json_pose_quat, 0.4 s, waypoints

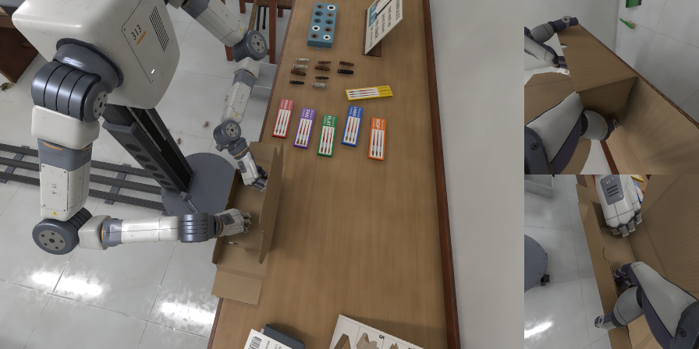R 344 -321 824, -11 -12 -99, 69 70 -16, 81, tips 16 -1 125, 21 93 125, 4 98 124, -13 88 122, -28 89 109. L 441 -133 828, 79 15 -60, -4 98 19, 0, tips 18 -44 122, 24 -57 125, 4 -55 124, -12 -54 120, -28 -57 109. Base. Camera 518 -500 1676, -11 41 -90, 98 20 -3
{"right": {"position": [0.344, -0.321, 0.824], "rotation": [0.027, -0.377, -0.923, 0.077], "gripper": 0.081, "thumb": [0.016, -0.001, 0.125], "index": [0.021, 0.093, 0.125], "middle": [0.004, 0.098, 0.124], "ring": [-0.013, 0.088, 0.122], "little": [-0.028, 0.089, 0.109]}, "left": {"position": [0.441, -0.133, 0.828], "rotation": [0.438, 0.022, 0.894, 0.093], "gripper": 0.000, "thumb": [0.018, -0.044, 0.122], "index": [0.024, -0.057, 0.125], "middle": [0.004, -0.055, 0.124], "ring": [-0.012, -0.054, 0.120], "little": [-0.028, -0.057, 0.109]}, "base": [0.000, 0.000, 0.000]}

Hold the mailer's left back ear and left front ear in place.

{"right": {"position": [0.341, -0.323, 0.829], "rotation": [0.035, -0.375, -0.922, 0.086], "thumb": [0.015, -0.002, 0.125], "index": [0.021, 0.093, 0.126], "middle": [0.004, 0.096, 0.126], "ring": [-0.013, 0.090, 0.122], "little": [-0.028, 0.091, 0.108]}, "left": {"position": [0.440, -0.133, 0.822], "rotation": [0.437, 0.023, 0.894, 0.096], "thumb": [0.019, -0.069, 0.109], "index": [0.020, -0.038, 0.116], "middle": [0.004, -0.053, 0.123], "ring": [-0.012, -0.053, 0.120], "little": [-0.027, -0.056, 0.109]}}
